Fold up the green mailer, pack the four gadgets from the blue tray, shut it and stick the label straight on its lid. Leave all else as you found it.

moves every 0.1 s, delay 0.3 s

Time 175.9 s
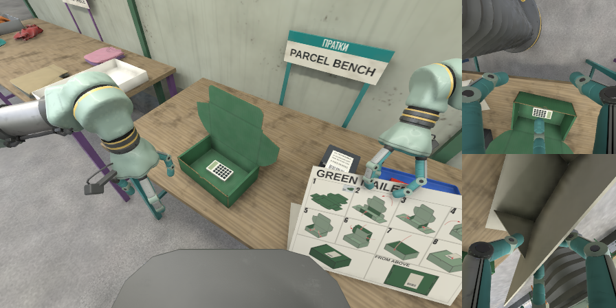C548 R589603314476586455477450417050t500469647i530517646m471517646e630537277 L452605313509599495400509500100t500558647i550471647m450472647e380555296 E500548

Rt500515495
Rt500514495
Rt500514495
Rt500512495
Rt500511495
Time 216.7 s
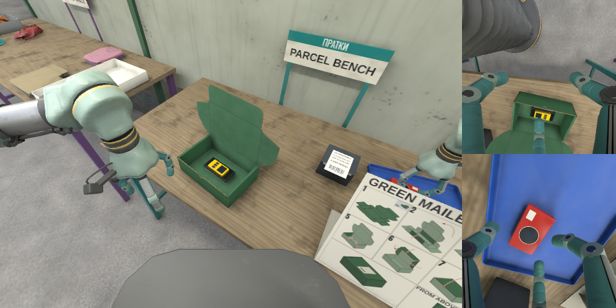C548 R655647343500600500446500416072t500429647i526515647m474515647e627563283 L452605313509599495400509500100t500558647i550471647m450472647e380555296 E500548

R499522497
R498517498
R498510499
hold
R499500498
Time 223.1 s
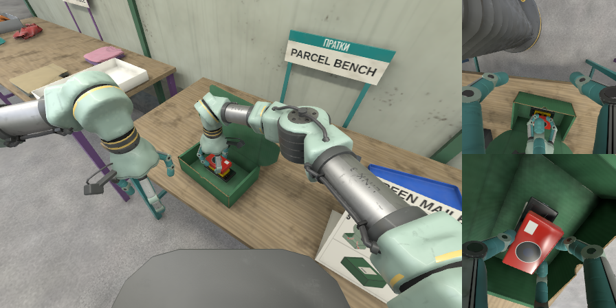C548 R486646366501600499434500425056t500454648i524520647m476520647e535567319 L453605313509599495400509500100t500558647i550471647m450472647e381555296 E500548

hold
hold
hold
hold
hold
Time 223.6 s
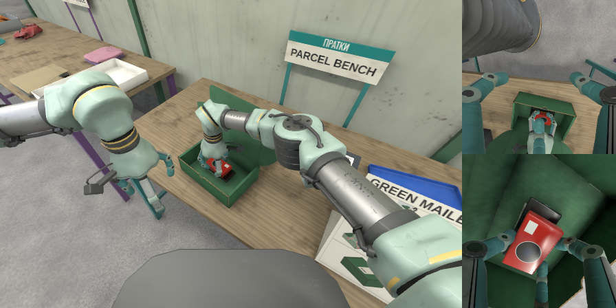C548 R485651366501600500434500425056t500454648i524520647m476520647e533571318 L453605313509599495400509500100t500558647i550471647m450472647e381555296 E500548

R503499498
R504499498
hold
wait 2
Rt500521496i502497500m498497500
Rt500477498i503502500m497502500
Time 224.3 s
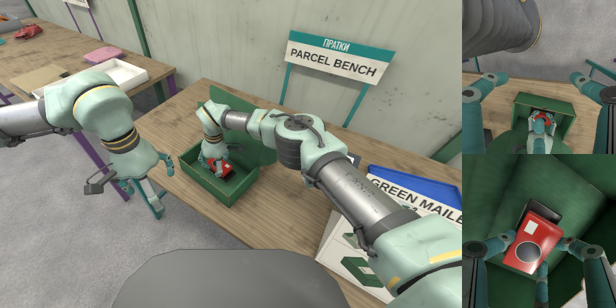C548 R486651366500600500434500425055t500454648i524520647m477520647e534571318 L453605313509599495400509500100t500558647i550471647m450472647e381555296 E500548

Rt500478498i504501500m496501500
Rt500478498i505500500m495500500
Rt500489498i501499500m499499500
Rt500501500i501497500m499497500
Rt500507501i500496500m499496500
Rt500508501i501497500
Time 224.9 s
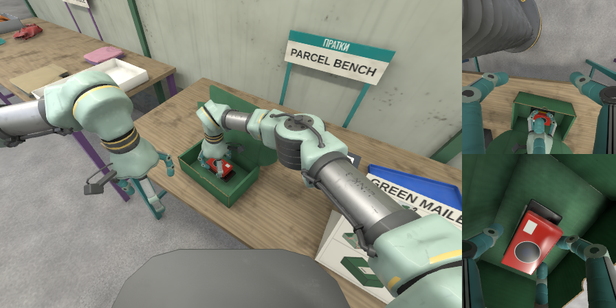C548 R486651366501600500434500425076t500432646i528522647m472522647e534571318 L453605313509599495400509500100t500558647i550471647m450472647e381555296 E500548

Rt500505500
hold
hold
R502494498
R502488498
R502482498
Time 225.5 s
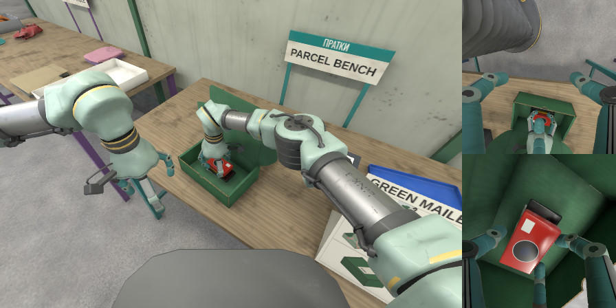C548 R486651366501600500434500425070t500439647i529518647m471518647e534571318 L453605313509599495400509500100t500558647i550471647m450472647e381555296 E500548

R502476498
R501470497
R503465495
R511466484499498501500
R522468472499497501500t500501500i500499500m500499500
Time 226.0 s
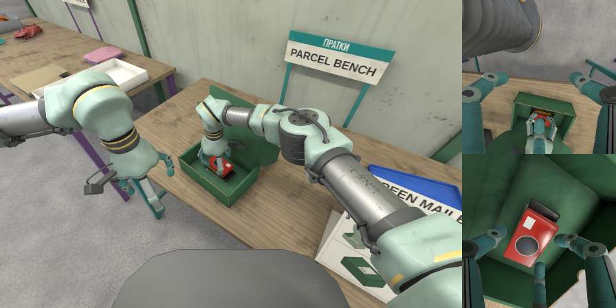C548 R486646366501600500434500425070t500439647i529518647m471518647e536568319 L453605313509599495400509500100t500558647i550471647m450472647e381555296 E500548

R534470458499496502500
R544469451499495502500
R552468447499495503500
R557467446498494503500
R561466446498494503500
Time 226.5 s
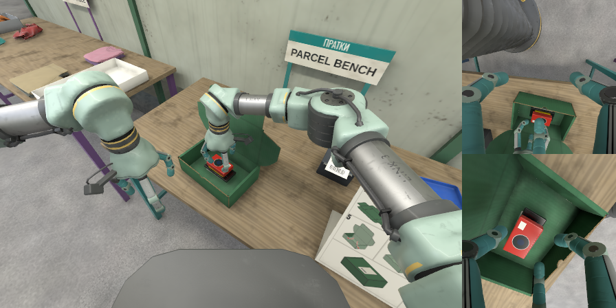C548 R492634358499600500436499423069t500440647i529517647m471517647e549559321 L453605313510599495400510500100t500558647i550471647m450472647e381555296 E500548

R563466448498494503500
R564466449498495502500
R565467451498495502500
R566466451498495502500
R567466452498495503500
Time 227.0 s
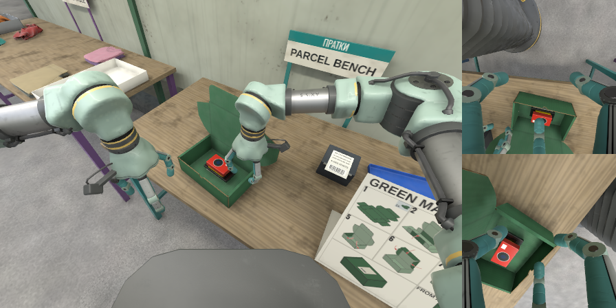C548 R513622338496600499442496419069t500440647i529517647m471517647e579550318 L453605313509599495400510500100t500558647i550471647m450472647e381555296 E500548

R568466451498495503500
R566467453498495503500
R549475463
R529484478
hold
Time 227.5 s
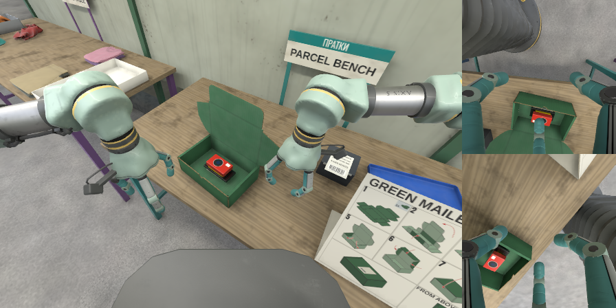C548 R536611322492600497447493415069t500440647i529517647m471517647e607542304 L452605313509599495400509500100t500558647i550471647m450472647e380555296 E500548

hold
hold
R500499499
hold
B500504496
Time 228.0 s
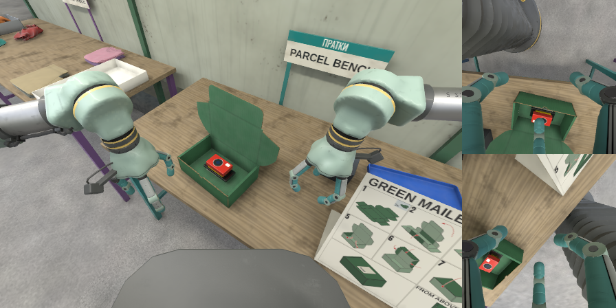C548 R548605313491599495450491414069t500440647i529517647m471517647e619540293 L452605313509599495400509500100t500558647i550471647m450472647e380555296 E500548

B502511490
B503520481
B505529473
B506538465
B508546459
